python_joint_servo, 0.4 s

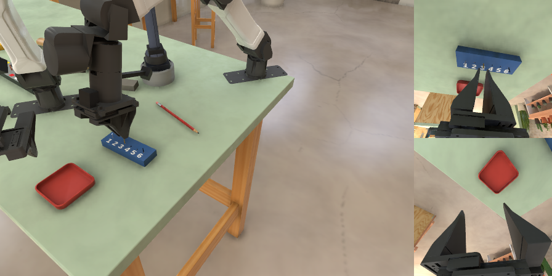R joints 0 21 78 78 89 -2, 397 -297 128, 7 2 -100, -4 100 1, 75. L joints 62 44 59 61 95 12, 291 -123 48, 20 -20 -96, 75 66 2, 13. Camera 792 -89 451, -71 22 -67, 29 96 1
right.servo_j([0.006, 0.363, 1.357, 1.355, 1.554, -0.035])
right.gripper.move(0.075)
left.servo_j([1.082, 0.774, 1.033, 1.059, 1.657, 0.210])
left.gripper.move(0.013)

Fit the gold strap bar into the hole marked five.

left.servo_j([1.077, 0.774, 1.043, 1.047, 1.649, 0.210])
